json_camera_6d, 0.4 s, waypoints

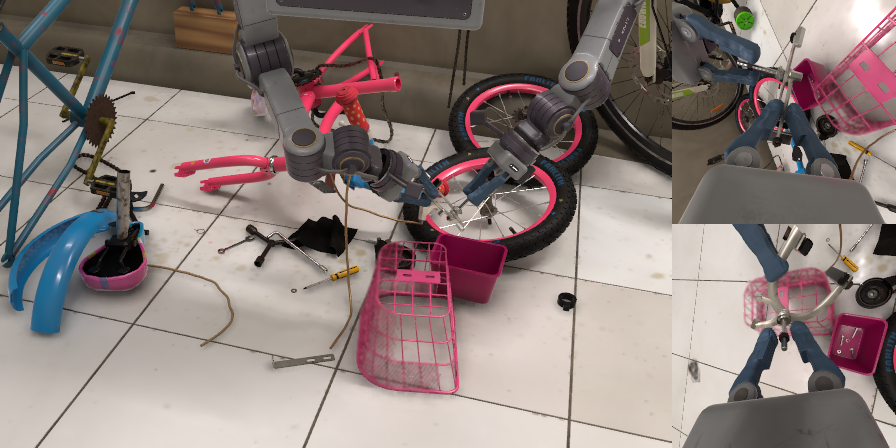R 234 -52 1277, -65 71 28, -9 -43 90, 16. L 153 -49 1277, 74 37 57, -62 71 34, 3. Base. Camera 952, 2 -83 -55
{"right": {"position": [0.234, -0.052, 1.277], "rotation": [-0.755, -0.558, -0.344, -0.090, -0.432, 0.897], "gripper": 0.016}, "left": {"position": [0.153, -0.049, 1.277], "rotation": [0.282, 0.599, -0.749, -0.616, 0.712, 0.337], "gripper": 0.003}, "base": [0.000, 0.000, 0.000]}

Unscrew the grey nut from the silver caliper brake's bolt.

{"right": {"position": [0.234, -0.052, 1.277], "rotation": [-0.486, -0.668, 0.564, 0.584, 0.232, 0.778], "gripper": 0.016}, "left": {"position": [0.152, -0.049, 1.276], "rotation": [0.283, 0.594, -0.753, -0.614, 0.715, 0.333], "gripper": 0.000}, "base": [0.000, 0.000, 0.000]}
